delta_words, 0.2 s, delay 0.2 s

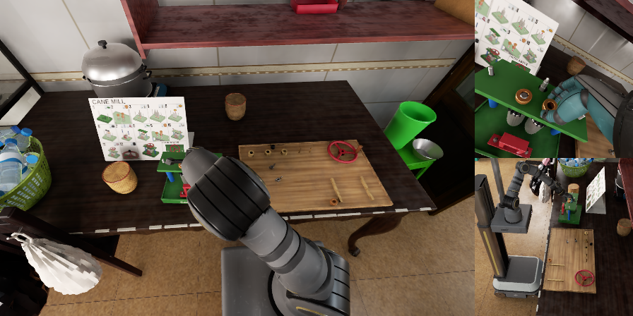R -158 625 462, -29 96 7, 17 -2 99, 23, tips 14 20 104, 18 56 105, 3 56 105. Base. Camera 1544, 0 79 61, 100 0 0

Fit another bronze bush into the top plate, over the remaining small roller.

R up 14 open 8t500496500i500505500m500504500 B500500500
